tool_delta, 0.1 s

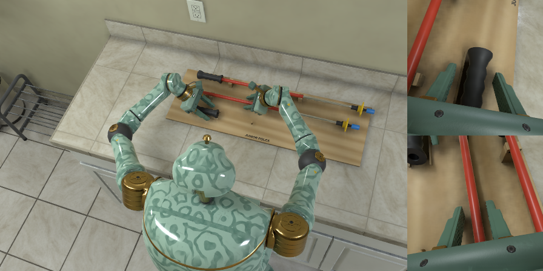R -5 1491 981, -57 73 38, 33 -23 92, 34. L -169 1494 954, 63 74 -23, -33 -1 -94, 56. Base. Camera 1523, -11 87 49, 99 13 0

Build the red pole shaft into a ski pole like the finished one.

R500501500500500500466 L499500499499501501460
